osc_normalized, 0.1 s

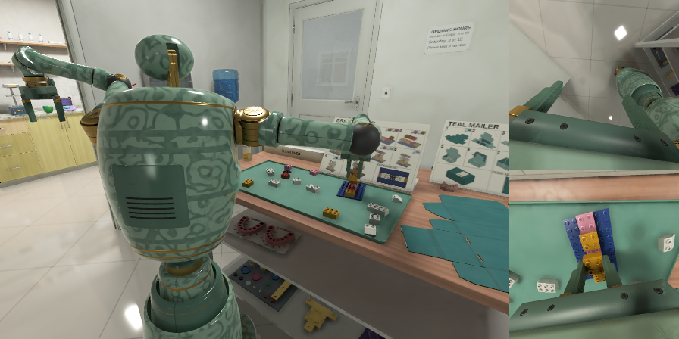R 312 -636 77, 0 -1 -100, -43 -90 1, 30. L 252 580 335, 0 0 -100, 0 -100 0, 110. Base. Camera -642 -295 453, 94 7 -34, 7 -100 -2

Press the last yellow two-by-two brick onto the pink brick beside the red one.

[-0.001, 0.001, -0.024, 0.000, 0.002, 0.015, 1.00, 0.000, 0.000, 0.000, 0.000, 0.000, 0.000, -1.00, 0.000, 0.000, 0.000]
